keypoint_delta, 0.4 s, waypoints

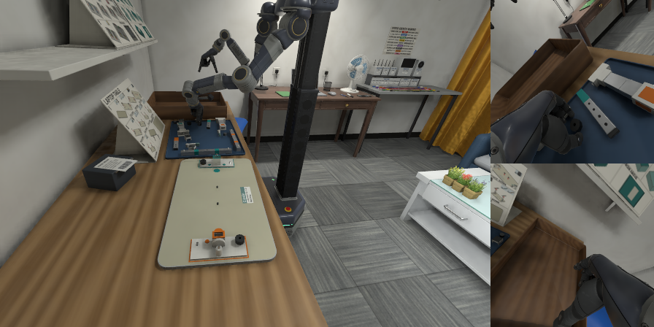R -235 231 1572, 0 100 0, -100 0 3, 70, tips 15 -12 123, 15 103 125, 6 44 74, -10 40 66, -22 39 59. L -243 470 1259, 1 100 0, -5 0 -100, 20, tips 15 -23 124, 15 -71 125, 6 -43 74, -10 -40 66, -22 -39 59. Base. Camera 1298, 3 51 86, 100 -5 0

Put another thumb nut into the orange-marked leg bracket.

R500500500504500500495500500t500500499i500503499m500500500r500500500l501500499 L500508500500500511499500490t500492500i500508500m500500501r501500499l500500500 B500500500
